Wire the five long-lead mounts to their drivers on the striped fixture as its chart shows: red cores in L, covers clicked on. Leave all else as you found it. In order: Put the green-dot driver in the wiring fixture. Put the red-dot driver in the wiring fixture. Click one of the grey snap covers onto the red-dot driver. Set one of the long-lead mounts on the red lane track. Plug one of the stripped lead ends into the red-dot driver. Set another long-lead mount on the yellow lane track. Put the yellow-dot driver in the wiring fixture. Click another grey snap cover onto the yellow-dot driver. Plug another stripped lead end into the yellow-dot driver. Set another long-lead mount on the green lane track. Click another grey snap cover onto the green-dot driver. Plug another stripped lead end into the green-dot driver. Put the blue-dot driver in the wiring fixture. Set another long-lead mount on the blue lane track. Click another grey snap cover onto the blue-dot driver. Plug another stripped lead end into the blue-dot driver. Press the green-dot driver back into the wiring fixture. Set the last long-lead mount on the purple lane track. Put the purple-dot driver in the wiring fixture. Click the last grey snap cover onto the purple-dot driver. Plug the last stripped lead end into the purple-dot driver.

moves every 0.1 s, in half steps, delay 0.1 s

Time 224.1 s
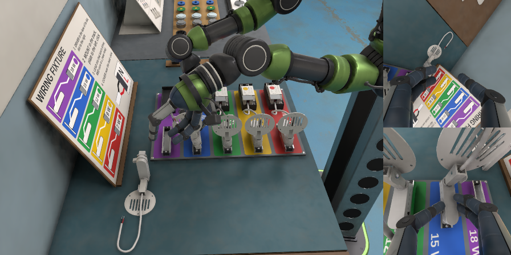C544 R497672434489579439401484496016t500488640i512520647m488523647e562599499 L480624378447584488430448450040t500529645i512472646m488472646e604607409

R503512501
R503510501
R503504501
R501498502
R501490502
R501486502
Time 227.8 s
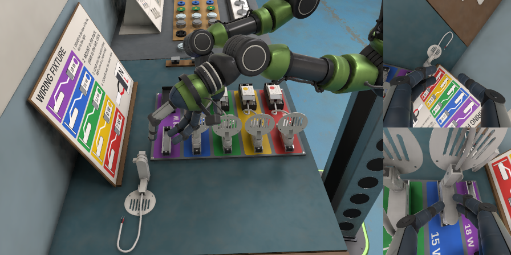C544 R499670434468577444407464504016t500487641i512519647m488522647e576605503 L480624378447584488430448450040t500529645i512472646m488472646e604607409

R501510502
R501510502
R503512501
R503512501
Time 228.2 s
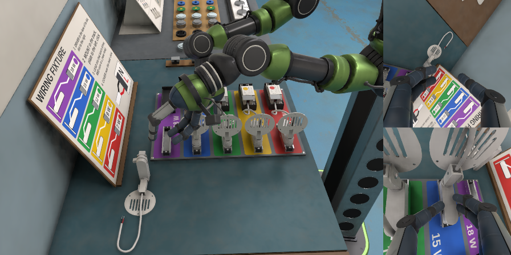C544 R499672434469577444406465505016t500487641i512518647m488522647e576605503 L480624378447584488430448450040t500529645i512472646m488472646e604607409

R503512501
R501508502
hold
hold
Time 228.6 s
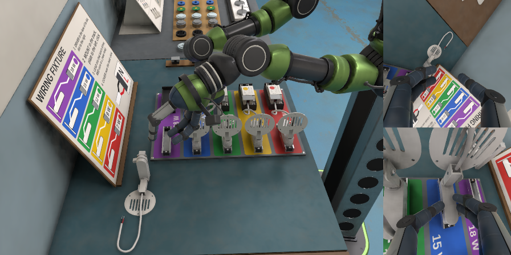C544 R499674434469577444406465505016t500487641i512518647m488522647e575605502 L480624378447584488430448450040t500529645i512472646m488472646e604607409

R503500501
hold
hold
hold
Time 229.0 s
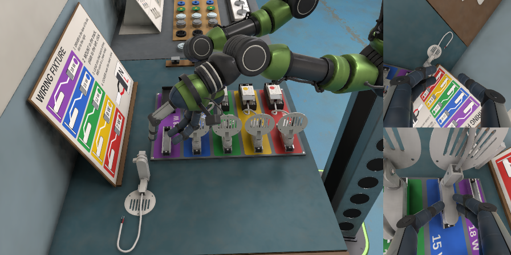C544 R499674434469577444406465505016t500487641i512519647m488522647e575605502 L480624378447584488430448450040t500529645i512472646m488472646e604607409

R503502501
R503506501
R503512501
R503516501
